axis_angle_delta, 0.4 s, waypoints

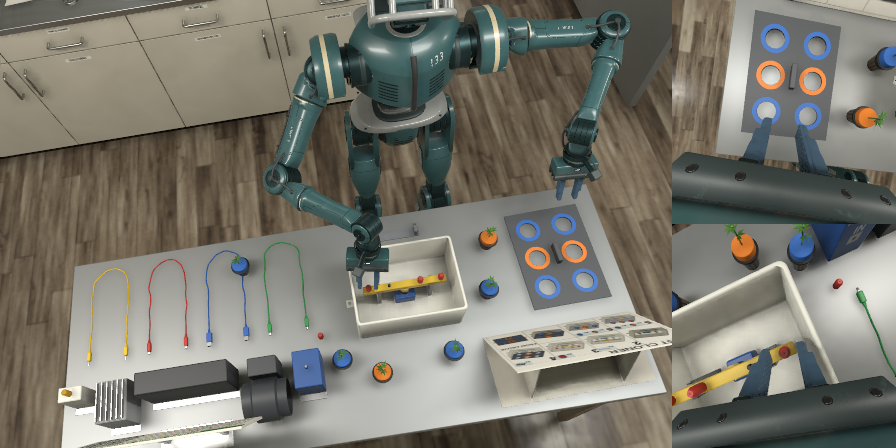R 551 -203 145, 36 -9 -93, -21 -98 1, 33. L 407 386 183, 34 -4 -94, -9 -100 1, 32. Base. Camera 1084 -251 1617, -44 -1 -90, 15 98 -8

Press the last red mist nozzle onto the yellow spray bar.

right position: -1.9 -5.6 4.3; rotation: 0.00 0.05 1.00 7.4; gripper: 3.4
left position: 0.0 0.0 0.0
